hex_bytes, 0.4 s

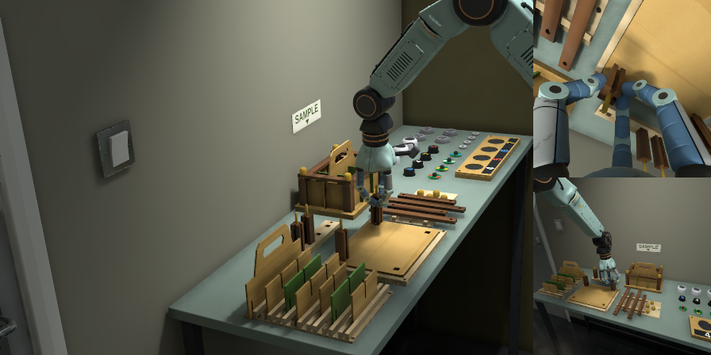R 210 685 1628, 1 100 8, -46 8 -88, 14, tips 0 -29 146, 7 4 146, -6 4 146. Base. Camera 772, -3 35 94, 100 8 0

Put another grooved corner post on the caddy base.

802806837800800800FFF800800800800800800800800800800800800
